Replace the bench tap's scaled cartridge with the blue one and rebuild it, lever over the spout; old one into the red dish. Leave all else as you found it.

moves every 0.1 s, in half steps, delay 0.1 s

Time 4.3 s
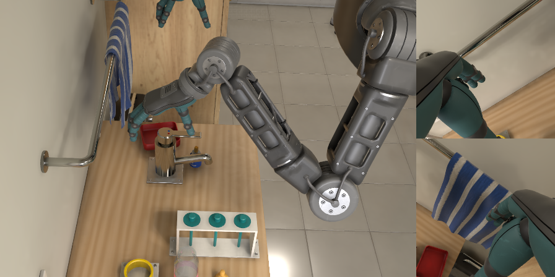C543 R491691560500600500400500499096t515488623i521606624m504606625r487607622e543678641 L484700466500600500600500502096t515512623i521394624m504394625r487393622e572710438

R500500500
hold
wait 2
Lr500501500
Li501500500m501500500r500518501
Li502500500r501547490
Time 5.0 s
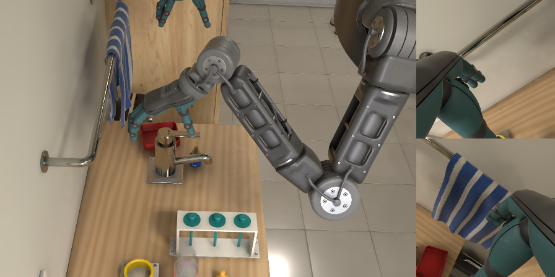C543 R492691560500600500400500499096t515488623i521606624m504606625r487607622e543678641 L484700466500600500600500502096t515512623i521394624m504394625r487394622e572710438

Li502500500m502500500r502563461
Lr502544450
Lr502518457
Lr501502479
hold
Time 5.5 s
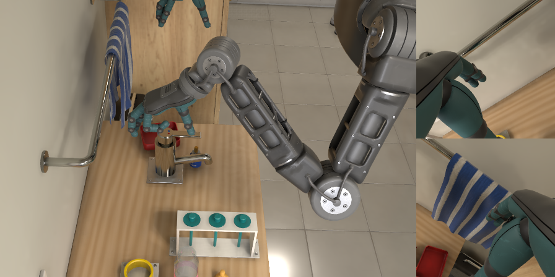C543 R491691560500600500400500499096t515488623i521606624m504606625r487607622e543678641 L484700466500600500600500502096t515512623i523394624m506394625r490459570e572710438

hold
Rr500499500
Ri501500500m501500500r500482501
Ri502500500r501452490
Ri502500500m502500500r502438461
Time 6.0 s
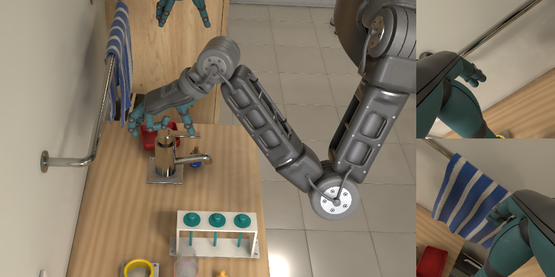C543 R492691560500600500400500499096t515488623i522605624m505606625r488585622e543678641 L484700466500600500600500502096t515512623i523394624m506394625r490460566e572710438

Rr502456449
Rr502482461
Rr501498480
hold
R500502500t500504501i501494501m500495500r500500495 L500500502t500496501i501506501m500505500
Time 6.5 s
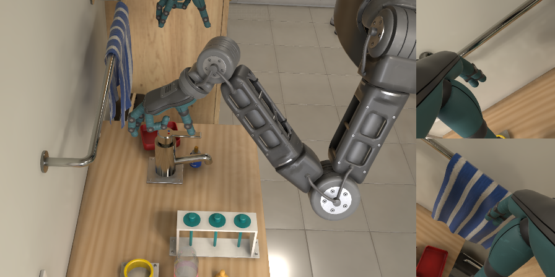C543 R492691560500600500400500499096t515488623i523606624m506606625r490540568e543678641 L484700466500600500600500502096t515512623i523394624m506394625r490460566e572710438

R499510506500498500500t500512501i501485501m500488500r500500498 L501504514500504500500t500488501i501515501m500512500
R499522513500496500500i500486501m500488500 L503512530500508500500i500514501m500512500
R498542527500492500500t500512500i500496500m500488500 L504524561500516500500t500487500i500511500m500512500
R499564537500488500500t500505500i500497500m500495500 L506534585500522500500t500488500i500510500m500512500
R498578546500484500500t500504501i500498500m500499500 L507540599500526500500t500493500i500504500m500511500
